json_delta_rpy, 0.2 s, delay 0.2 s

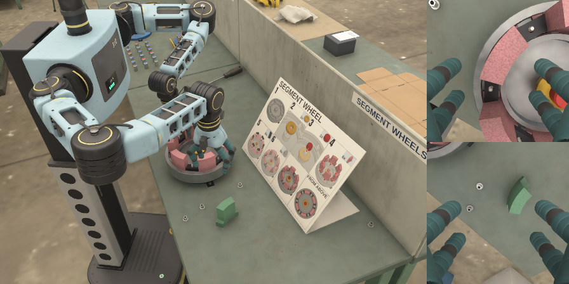R 430 -174 204, 0 0 -100, 97 -22 0, 69, tips 19 -42 131, 19 43 131, -19 42 131, -19 -43 131. L 280 81 121, 12 24 -96, 87 -49 -1, 68, tips 19 42 131, 19 -42 131, -19 -44 131, -19 42 131. Base. Camera 591 -900 919, -16 74 -65, 99 15 -7

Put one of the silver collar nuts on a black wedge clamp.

{"left": {"position": {"x": -11.0, "y": 27.6, "z": 1.9}, "rotation": {"roll": 1.5, "pitch": -0.4, "yaw": 15.8}, "grip": 0.60}}
